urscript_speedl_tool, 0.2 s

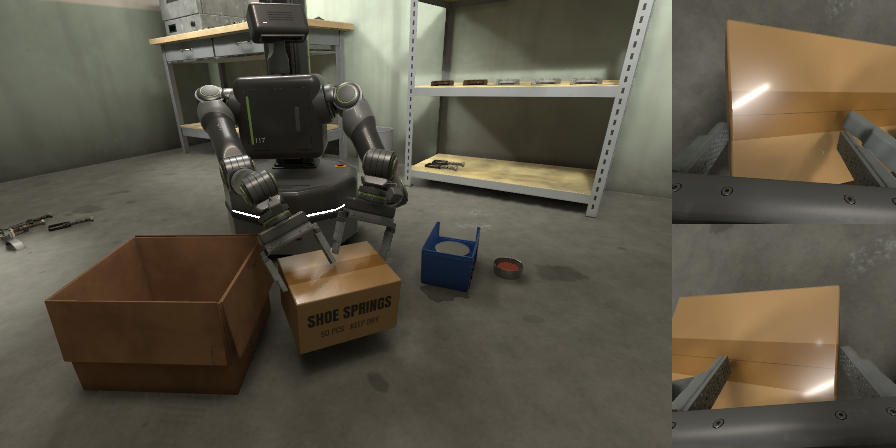R -78 396 667, 47 81 -36, -83 27 -49, 110. L 39 390 736, -26 91 -33, -90 -35 -25, 110. Camera 616, -2 39 92, 100 4 0

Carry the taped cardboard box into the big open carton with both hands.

speedl(in_tool([0.113, -0.061, -0.176, 0.04, 0.02, 0.01]), a=5) # right
rq_move(1) # right
speedl(in_tool([0.053, 0.080, -0.199, -0.11, -0.03, -0.04]), a=5) # left
rq_move(1) # left
